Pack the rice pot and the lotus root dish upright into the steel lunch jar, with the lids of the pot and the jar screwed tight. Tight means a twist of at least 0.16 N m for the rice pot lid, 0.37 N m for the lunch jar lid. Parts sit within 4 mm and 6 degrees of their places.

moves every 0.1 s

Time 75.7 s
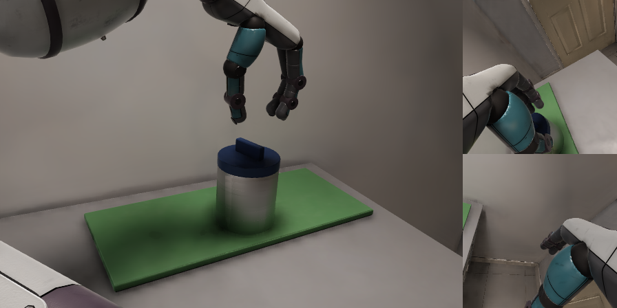C523 R649526395500600499498501600119t521486652i530630654m506630655e730547339 L516544391497600499416497446050t522478653i529407654m506407654e427525298

hold
L499501500
hold
hold
hold
hold
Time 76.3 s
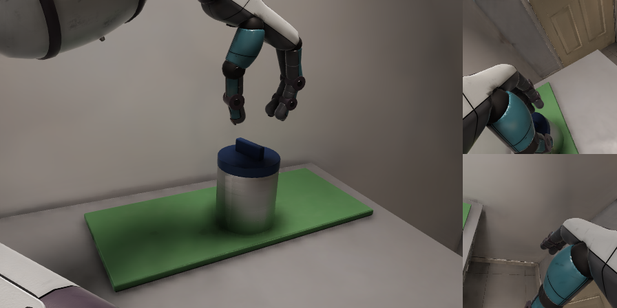C523 R649526395500600499498501600119t521486652i530630654m506630655e730547339 L515544391497600499416497446050t522478653i529407654m506407654e426525298

hold
hold
hold
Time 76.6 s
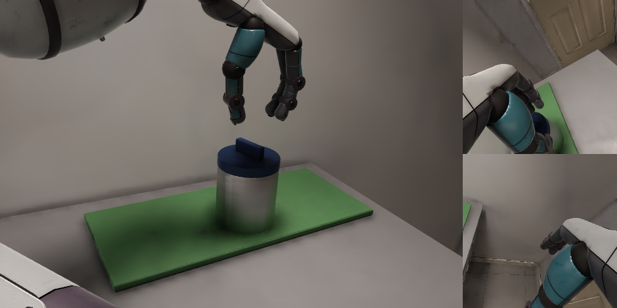C523 R649526395500600499498501600119t521486652i530630654m506630655e730547339 L515544391497600499416497446050t522478653i529407654m506407654e426525298

done
